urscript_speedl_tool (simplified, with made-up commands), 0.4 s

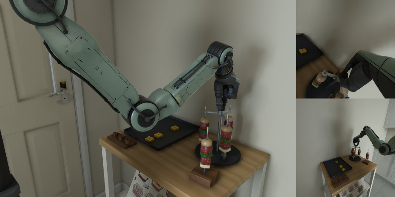R 301 350 950, 0 100 1, 60 0 80, 11, tips 20 36 149, 21 78 150, 8 54 76, -14 51 67. Base. Camera 584, 0 32 95, 100 1 0

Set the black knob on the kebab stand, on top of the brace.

speedl(in_tool([0.001, -0.002, 0.000, 0.00, 0.00, 0.57]), a=5)
rq_move(255)
set_thumb([0.000, 0.000, 0.000])
set_index([0.000, 0.000, 0.000])
set_middle([0.000, 0.000, 0.000])
set_ring([0.000, 0.000, 0.000])
set_base([0.000, 0.000, 0.000])
